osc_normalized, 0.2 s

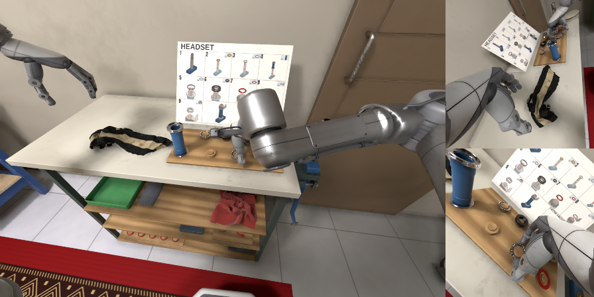R 521 -2 24, 0 0 -100, 99 17 0, 24, tips 15 22 122, 17 77 123, 7 47 81, -11 44 71. L 554 482 177, 0 0 -100, -64 77 0, 81, tips 11 -2 134, 25 -100 136, 7 -100 135, -11 -100 131. Base. Head 5 42. Camera 137 9 391, 74 6 -67, 9 -100 0

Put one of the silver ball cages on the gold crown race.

[0.000, 0.000, 0.000, 0.000, 0.000, 0.000, 0.66, 0.006, 0.026, -0.001, 0.007, -0.022, 0.000, 0.000, 0.000, 0.000, 0.000, 0.000, 0.000, 0.000, 0.000, 0.000, 0.000, 0.000, 0.000, -0.57, 0.000, 0.000, 0.000, 0.000, 0.000, 0.000, 0.000, 0.000, 0.000, 0.000, 0.000, 0.000, 0.000, 0.000, 0.000, 0.000, 0.000]
